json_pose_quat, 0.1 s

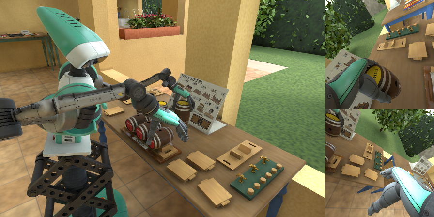R 323 -402 306, 0 0 -100, 100 0 0, 96, tips 15 -12 123, 21 106 124, 4 106 125, -13 107 122, -28 104 102. L 589 16 179, 1 -7 -100, -86 52 -4, 88, tips 15 5 125, 21 -98 126, 4 -98 126, -13 -95 122, -27 -93 108. Base. Camera 104 -953 712, 31 84 -44, 94 -34 2
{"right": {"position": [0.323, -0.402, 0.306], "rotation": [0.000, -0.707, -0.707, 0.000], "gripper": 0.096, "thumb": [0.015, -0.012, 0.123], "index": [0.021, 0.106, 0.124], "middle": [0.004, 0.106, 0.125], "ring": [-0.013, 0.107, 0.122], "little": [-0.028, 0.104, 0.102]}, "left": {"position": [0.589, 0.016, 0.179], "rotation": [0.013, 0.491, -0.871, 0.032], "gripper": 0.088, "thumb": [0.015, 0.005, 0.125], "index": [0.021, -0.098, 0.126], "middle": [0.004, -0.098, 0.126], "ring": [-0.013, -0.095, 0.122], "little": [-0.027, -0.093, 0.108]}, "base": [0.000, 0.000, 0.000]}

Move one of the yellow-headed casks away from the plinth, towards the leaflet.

{"right": {"position": [0.323, -0.403, 0.306]}, "left": {"position": [0.605, -0.007, 0.208], "rotation": [0.024, 0.561, -0.827, 0.022], "gripper": 0.073, "thumb": [0.016, -0.044, 0.122], "index": [0.020, -0.082, 0.128], "middle": [0.005, -0.078, 0.125], "ring": [-0.012, -0.091, 0.122], "little": [-0.027, -0.094, 0.108]}, "base": [0.000, 0.000, -0.001]}
